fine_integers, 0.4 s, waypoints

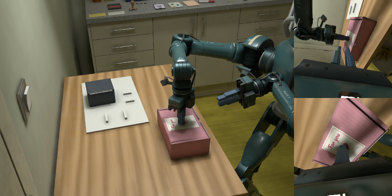R 494 -223 85, 0 -1 -100, -97 -25 1, 0. L 361 -149 145, 84 -49 -24, -21 12 -97, 14. Base. Camera 1157 391 760, -54 -65 -54, -75 66 -5
49385,-22291,8487,24790,-19173,1,0,36143,-14883,14491,-10384,18038,-14210,1417,0,0,0

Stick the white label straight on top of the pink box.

49251,-22263,8542,24782,-19169,-44,0,36102,-14878,14500,-10384,18039,-14212,1417,-2,-12,0
